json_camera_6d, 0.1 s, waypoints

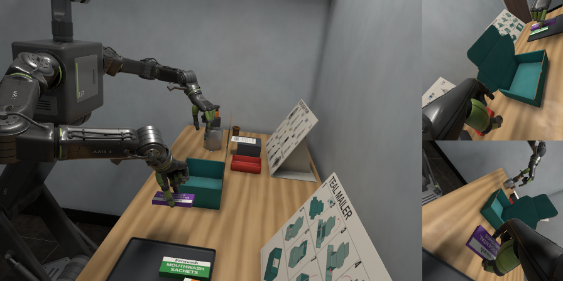R -104 157 962, 23 93 29, 11 -32 94, 30, tips 14 14 124, 14 74 125, 7 45 63, -10 42 56, -22 42 51. L -35 -51 1402, 2 97 23, -71 -15 69, 25, tips 15 -19 124, 16 -75 125, 6 -43 74, -10 -40 67, -22 -39 60. Base. Camera 1394, 8 -94 -32
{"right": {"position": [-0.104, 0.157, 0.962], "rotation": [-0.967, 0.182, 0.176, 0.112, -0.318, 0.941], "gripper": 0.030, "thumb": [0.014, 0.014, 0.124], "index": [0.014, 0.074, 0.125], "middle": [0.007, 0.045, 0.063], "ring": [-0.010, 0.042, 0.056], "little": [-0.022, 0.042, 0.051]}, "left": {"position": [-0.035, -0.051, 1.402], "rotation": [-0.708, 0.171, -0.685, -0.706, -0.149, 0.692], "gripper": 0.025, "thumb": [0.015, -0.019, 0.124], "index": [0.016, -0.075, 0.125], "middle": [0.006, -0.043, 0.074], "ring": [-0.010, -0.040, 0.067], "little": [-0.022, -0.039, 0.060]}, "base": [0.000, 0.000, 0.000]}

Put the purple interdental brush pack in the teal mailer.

{"right": {"position": [-0.081, 0.135, 1.035], "rotation": [-0.965, 0.208, 0.163, 0.090, -0.322, 0.942], "gripper": 0.016, "thumb": [0.016, 0.038, 0.120], "index": [0.017, 0.053, 0.120], "middle": [0.007, 0.045, 0.063], "ring": [-0.010, 0.042, 0.056], "little": [-0.021, 0.041, 0.051]}, "left": {"position": [-0.036, -0.051, 1.402], "rotation": [-0.712, 0.167, -0.682, -0.702, -0.151, 0.696], "gripper": 0.024, "thumb": [0.015, -0.019, 0.124], "index": [0.015, -0.075, 0.125], "middle": [0.006, -0.043, 0.075], "ring": [-0.010, -0.040, 0.066], "little": [-0.021, -0.038, 0.059]}, "base": [0.000, 0.000, 0.001]}
